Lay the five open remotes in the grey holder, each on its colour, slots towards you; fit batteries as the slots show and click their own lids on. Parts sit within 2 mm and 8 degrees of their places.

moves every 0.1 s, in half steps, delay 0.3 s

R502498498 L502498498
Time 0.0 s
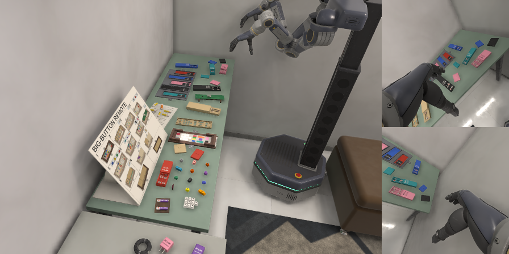C538 R608654727500600500409500542096t515488623i521606624m504606625r487607622l472604602e654662676 L584659641500600500591500458096t515512623i521394624m504394625r487393622l472396602e662655647

hold
Ri501500500r500489501l500498501
Ri502500500m501500500r500458494l502476507
Rm502500500r502436467l506446496
Rm502500500r503447447l507438468
Ri501500500r502475452l504461454
Rl501487464
Rl501500485
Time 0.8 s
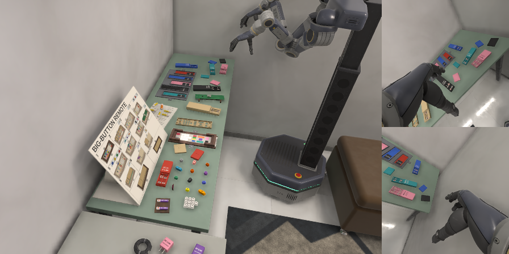C538 R608654727500600500409500542096t515488623i523605624m505606625r488552605l476565606e654662676 L584659641500600500591500458096t515512623i521394624m504394625r487393622l472396602e662655647

Rr500500498l501500497 Lt500499500i500501500m500501500r500501500
Rl501500498 L505508491500498500500t500491501i500509501m500509500r500509500l500507504
Rt500501500i500499500m500499500l500500496 L510522477500496500500t500489501i500513501m500512500r500512500l500509505
R495506491500502500500t500509501i500488501m500491500l500500497 L516538460500492500500t500485501i500514501m500512500r500512500l500509504
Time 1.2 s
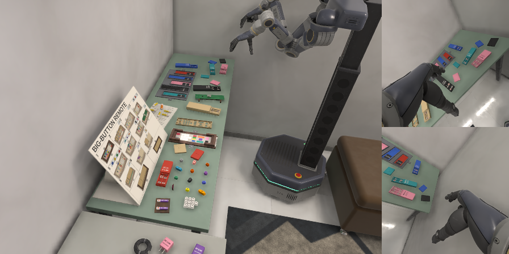C538 R608654727500600500409500542096t515488623i524605624m506606625r490540567l479539563e654662676 L584659641500600500591500458096t515512623i521395624m504394625r487393622l472396602e662655647

R485520479500504500500t500512501i500485501m500488500 L523552443500488500500t500487500i500512500m500512500r500512500l501510504
R471536463500508500500t500514501i500487500m500488500 L527562431500486500500t500498500i500501500m500501500r500507500l501506502
R461548451502514500500t500511500i500489500m500488500 L528566423500486500500t500488500i500506500m500504500r500508500l500507502e543548448
R455560440502514500500t500511500i500495500m500488500 L527562417500486500500t500496500i500503500m500504500r500503500e540542450
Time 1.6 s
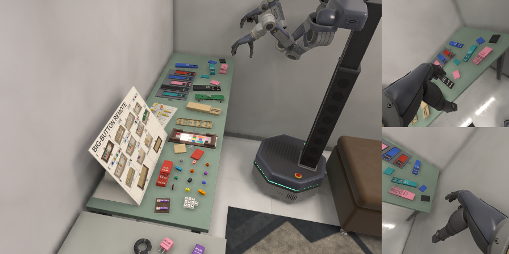C538 R607655726500600500410500543092t515492624i524598625m506601625r490540567l478539560e655663674 L586665635500600500593500462076t515499624i521409626m504406625r488406622l472405607e667662641

R453568436500514502500t500506500i500494500m500489500 L524556411500486500500m500505500r500503500e532536450
R455574436500512502500t500506500i500496500m500495500 L517548405500486500500m500505500e512530459
R457576439t500505500i500497500r500501499 L509538400500488500500t500488499i500506500e490524470
R450576446500494500500t501517499i500492500m500494499r500500498l501501498 L502526395500492500500t500501500i500501500
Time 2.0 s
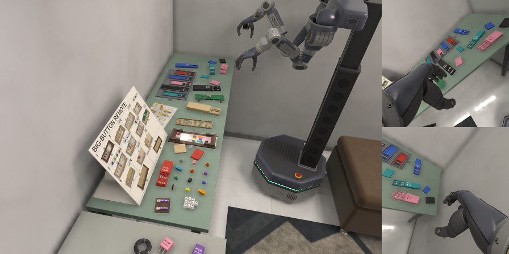C538 R598667715500600500414500551064t515507624i524586625m506586625r490540567l478539560e664670667 L592679617500600500596500472061t515489625i521415626m504412625r488414622l472413609e675672629

R438572456500480500500t500504500i500497500m500497500r500500499l501500499 L494514394i500499500
R436566468500474502500t500498500i500501500m501500500 L489508401i500497500
R442558483500474502500i500503500m500503500r500500501l500500501 L489502415e453534424
R451552492500474502500m500502500 L494500424t500501500e463526425
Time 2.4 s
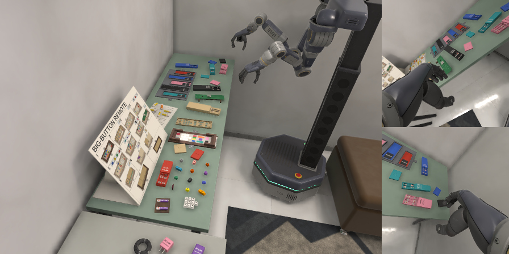C538 R586684702501600500414500551047t515518624i524579625m506580625r490540565l479539559e670673664 L592687595500600500598500480054t515486624i521418626m504416625r488415622l472413609e668678621

R456556497500474502500t500498500 L507504418500498500500e473520437
R459566504500474502500 L521510406500492502500
R471560506500480502500 L533508408500484502500
R485544506500490502500 L541500419500480500500
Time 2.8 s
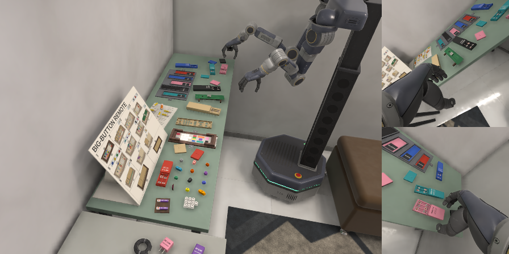C538 R573698698501600500406500533054t515513624i524581625m506582625r490540566l479539560e667672667 L590688576500600500598500480060t515491624i521416626m504416625r488415622l472413609e658683606

R495522503 L540496439498482500500
R502506502 L531494458498486500500
L518496476500490500500
hold
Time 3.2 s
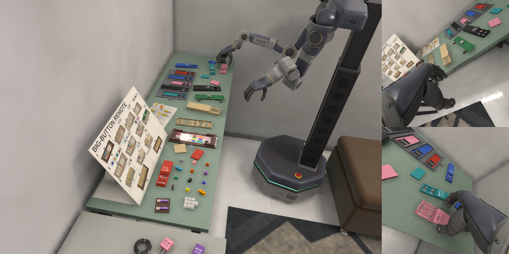C538 R567710699500600500402500522054t515512624i524581625m506582625r490540566l479539560e666671670 L598689555500600500600500492060t515491624i521416626m504416625r488415622l472413609e655684600

hold
hold
hold
hold
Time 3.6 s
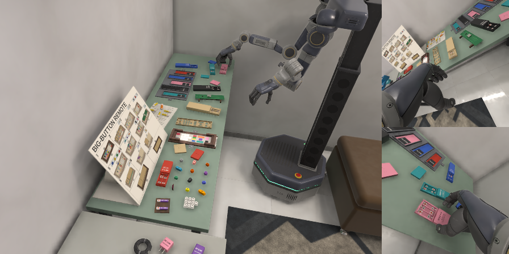C538 R568710699500600500402500522054t515512624i524581625m506582625r490540566l479539560e666672670 L600689552500600500600500497060t515491624i521416626m504416625r488415622l472413609e654684600

L504498501
R504496501 L504496501
L504496501
R504498501
hold
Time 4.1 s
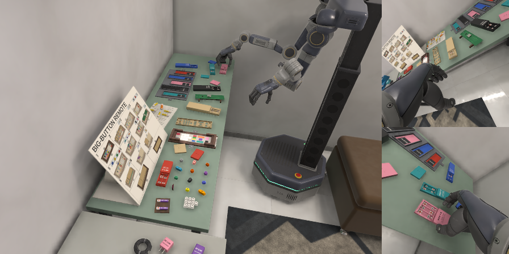C538 R568710699500600500402500522054t515512624i524581625m506582625r490540566l479539560e666672670 L600688552500600500600500497060t515491624i521416626m504416625r488415622l472413609e654684600

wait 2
L500498502
L495496507502502502500
L488494514504502503500
L481492521506504503500
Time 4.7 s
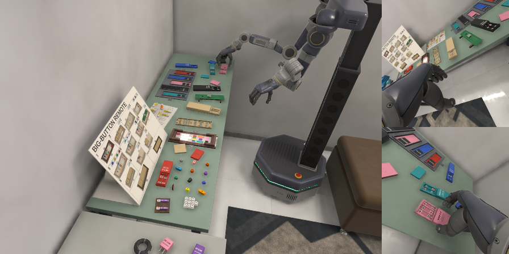C538 R568710699500600500402500522054t515512624i524581625m506582625r490540566l479539560e666672670 L600688552500600500600500497060t515491624i521416626m504416625r488415622l472413609e654684600

L473490528507504505500e491498503
L468486536509506505500e494500501
L463482541509506505500e490498502
L458478548511506508500e485496506
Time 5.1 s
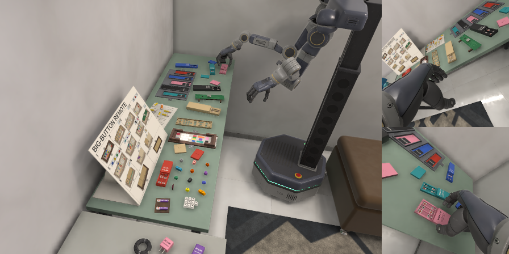C538 R568710699500600500402500522054t515512624i524581625m506582625r490540566l479539560e666672670 L595687557497600504600503494060t515491624i521416626m504416625r488415622l472413609e652684601

L455474556513508508500e483496505
L454468562513510508500e479494503
L453464566513510508500e479492503
L452460572513512508500e478492501
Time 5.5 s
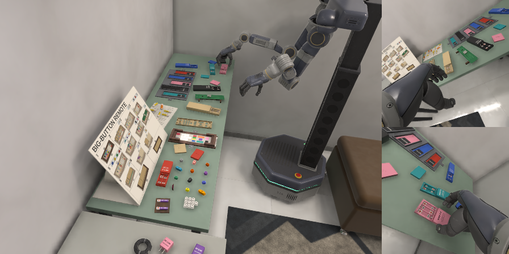C538 R568710699500600500402500522054t515512624i524581625m506582625r490540566l479539560e666672670 L585682568493599513599508489060t515491624i521416626m504416625r488415622l472413609e649683601

L454456578515512506500e474492500
L457452582513514506500e472492500
L460448585511514506500e472490498
L466446586511514506500e470490495
